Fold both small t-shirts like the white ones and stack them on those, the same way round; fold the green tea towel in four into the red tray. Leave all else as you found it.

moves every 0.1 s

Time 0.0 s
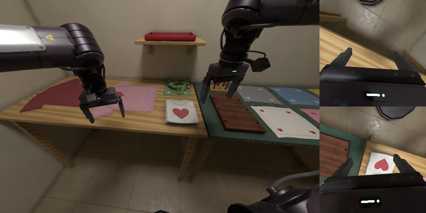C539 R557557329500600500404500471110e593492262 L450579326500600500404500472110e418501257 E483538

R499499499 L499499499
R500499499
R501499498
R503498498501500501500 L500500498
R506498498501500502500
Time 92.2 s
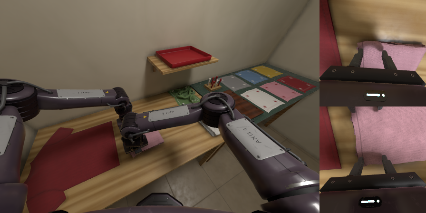C545 R472650312490597524591499541049e548560303 L458650340501600500591499541050e410543294 E500545

R503512500 L506513503
R501512499 L503513500
R501510500 L502510499
R501508499 L502508499
R502506499 L501506500
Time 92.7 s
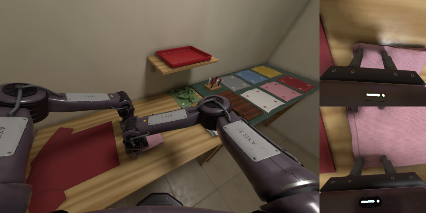C545 R472656312491597524591498541049e547563302 L460656341501600501591499541050e413547296 E500545

R501505499 L500505499
R501504499 L500505499
R501505500 L500505499
hold
L500505499
hold
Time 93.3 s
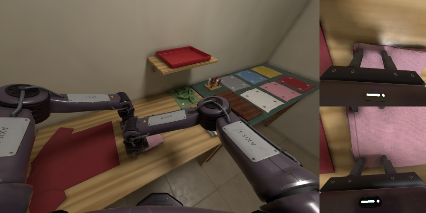C545 R472657313491596525591498541049e547564303 L459657342501600501591498542050e413548297 E500545

hold
R501504499500500500492 L500505498500500500492
hold
hold
hold
R501504500499500500500
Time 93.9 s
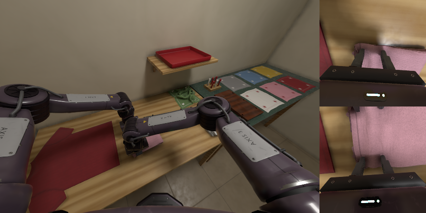C545 R472657313491596525591498541042e547564303 L460657342502600501591498542042e413548297 E500545

hold
R502504500500500500493 L500504498499500500492
hold
hold
hold
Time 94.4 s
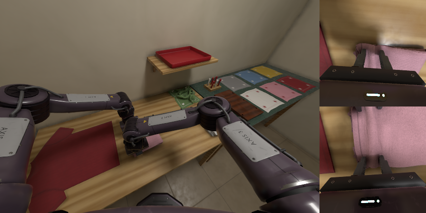C545 R472657313491596525591498542036e547564303 L460657341502600501591498542035e413548297 E500545

R502503499500500500492 L500504498500500501492
hold
hold
hold
R501503500499500500492 L500504498500501500492
Le505499502
